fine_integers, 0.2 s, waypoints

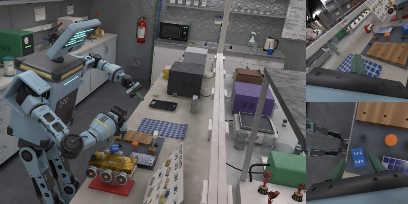R 397 -27 100, -14 29 -95, 92 40 -1, 69. L 447 385 211, 73 -61 -31, -63 -43 -64, 0. Base. Camera 846 -1487 953, -16 92 -37, 98 20 9
39731,-2714,9956,-15600,-23803,-2467,6916,44658,38533,21118,-19037,16576,-18220,0,0,0,0

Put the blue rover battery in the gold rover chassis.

39730,-2715,9968,-15602,-23800,-2467,6916,44724,38610,21120,-19037,16576,-18219,7,-2,-8,-1
